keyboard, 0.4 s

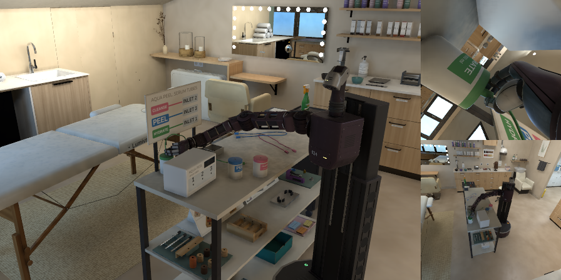R -223 737 1788, -100 7 -4, 4 -4 -100, 8, tips 8 33 103, 19 53 105, 4 54 105, -9 36 47, -18 35 43. Base. Camera 1713, 0 35 94, 100 0 0

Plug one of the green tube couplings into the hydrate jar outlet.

> r10 s2 z10 thumb -4 -18 5 index 0 14 3 middle -1 14 3
